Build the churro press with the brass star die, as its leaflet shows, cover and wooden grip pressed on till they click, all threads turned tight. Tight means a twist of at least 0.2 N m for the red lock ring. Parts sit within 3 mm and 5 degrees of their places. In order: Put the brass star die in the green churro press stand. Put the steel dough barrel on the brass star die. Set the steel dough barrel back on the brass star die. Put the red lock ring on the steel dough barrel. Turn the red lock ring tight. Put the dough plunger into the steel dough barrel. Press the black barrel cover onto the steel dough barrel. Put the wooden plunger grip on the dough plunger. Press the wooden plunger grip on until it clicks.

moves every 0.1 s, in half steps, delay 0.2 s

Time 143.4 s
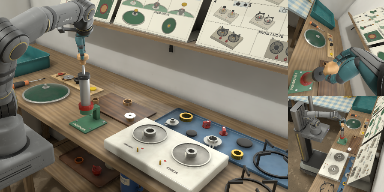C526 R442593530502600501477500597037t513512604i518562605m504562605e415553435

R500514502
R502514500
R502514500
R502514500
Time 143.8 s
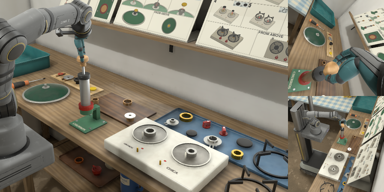C526 R442595530505600502477499597037t513512604i518562605m504562605e414553434

hold
hold
hold
Rt501512499i500494499m500494498
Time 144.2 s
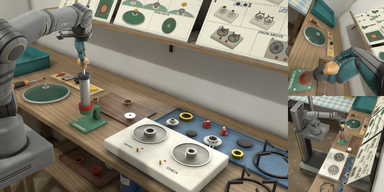C526 R442597530505600502477499597037t513512604i518562605m504562605e415553434

Rt500505499i500497499m500497499
Rt500499500i500501500m500501500
hold
Rt500499500i500502500m500502500
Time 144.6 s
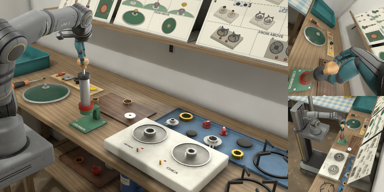C526 R442597530505600502477499597038t513511604i518562605m503562605e415553434

Rt500498500i500502500m500502500
Rt500496500i500504500m500504500
Rt500495500i500508500m500508500
Rt500498500
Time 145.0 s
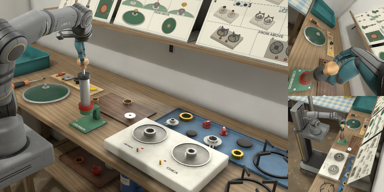C526 R442597530505600502477499597043t513509604i518564605m503565605e415553434

hold
hold
R502484498
R503462492
R508458475
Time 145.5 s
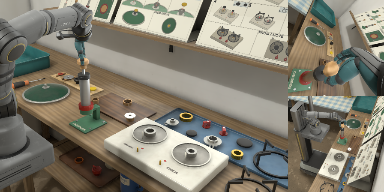C526 R442597530505600502477499597053t513506604i518572605m503572605e415553434

R515472451
R517496449
R511516465
R505530486500500500500
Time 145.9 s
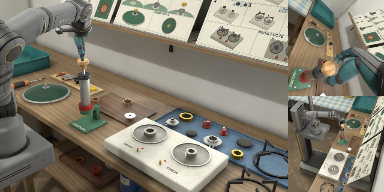C526 R443592527505600502477499597053t513506604i518572605m503572605e414554432

R502534496
R502530498
hold
R504512502
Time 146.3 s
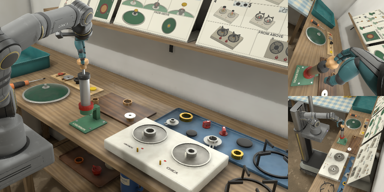C526 R444594522505600504477497597054t513506604i518573605m503573605e413556428

R504492502i500498501m500497501
R504484502
Ri500498501
R500490500i500499500m501500500
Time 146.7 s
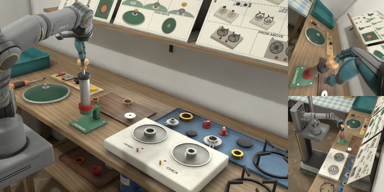C526 R444594522505600505477496597054t513506604i518573605m503573605e413556427

Ri500500499m500501500
Ri500501500
Ri500501500
R505488494
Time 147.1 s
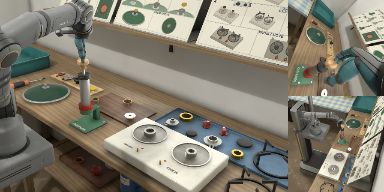C526 R444592522505600503477499597052t513506604i518571605m504572606e413556428

R509470485
R520452462
R530440435
R541446409e495524463
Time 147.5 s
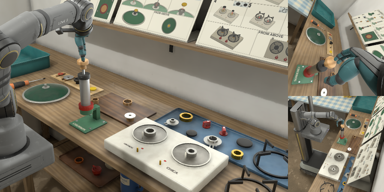C526 R445589520506600503477499597053t513506604i518572605m503572606e412556428

R546456398e496528459
R543478408e497528464
R533496429
R520506458
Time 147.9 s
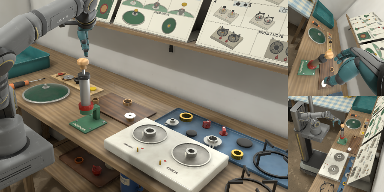C526 R451580505506600503477498597053t513506604i518572605m503572606e411559422

R510506481
hold
hold
hold
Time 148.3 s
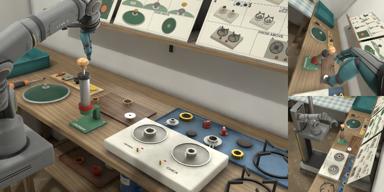C526 R454581498505600503477499597053t513506604i518572605m503572606e411562419

hold
hold
hold
hold
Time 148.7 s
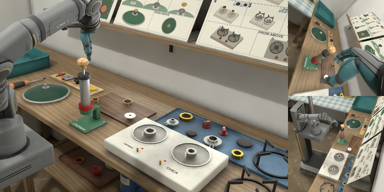C526 R454581498505600503477499597053t513506604i518572605m503572606e410562419

hold
hold
hold
hold
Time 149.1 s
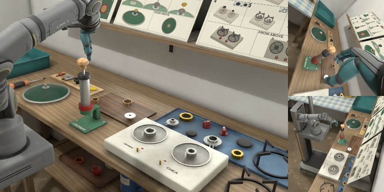C526 R454581498505600503477499597053t513506604i518572605m503572606e411562419

done
